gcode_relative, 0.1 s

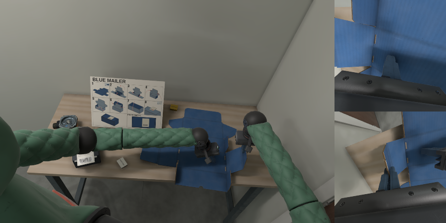R 746 -458 993, 2 -12 -99, -24 96 -13, 3. L 718 -339 868, 12 -49 -86, -20 84 -50, 0. Base. Camera 65 -262 1882, 64 19 -75, 35 -93 7

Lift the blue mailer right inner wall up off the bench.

T1 G91 G1 X-3.1 Y13.6 Z2.4 A-0.5 B-0.4 C-0.4 S4.1
T2 G91 G1 X0.0 Y0.0 Z0.0 A0.0 B0.0 C0.0 S0.3
